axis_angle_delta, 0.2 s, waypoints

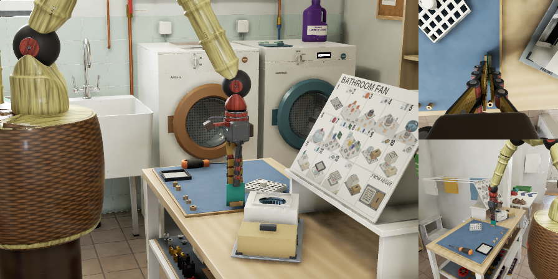R 451 -374 88, 0 0 -100, -37 -93 0, 2. Base. Camera -640 -1631 616, 60 76 -24, 78 -62 0

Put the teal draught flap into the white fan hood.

position: 0.0 0.0 0.8; rotation: -0.33 -0.78 0.53 0.1; gripper: 0.0
